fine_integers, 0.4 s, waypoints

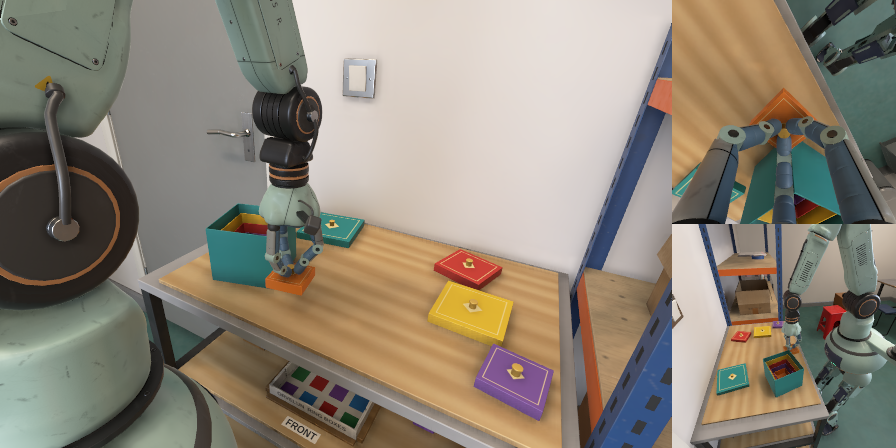R 291 -63 95, -1 1 -100, -27 96 1, 8, tips 0 -12 146, 10 5 146, -11 6 146. Base. Camera -174 -293 417, 86 28 -43, 32 -95 3
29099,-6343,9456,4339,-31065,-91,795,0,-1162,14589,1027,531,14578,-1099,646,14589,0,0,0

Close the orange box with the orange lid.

29594,-5732,15469,4348,-31054,-96,0,0,366,13769,-854,-467,13314,785,-405,13307,4,-1,0
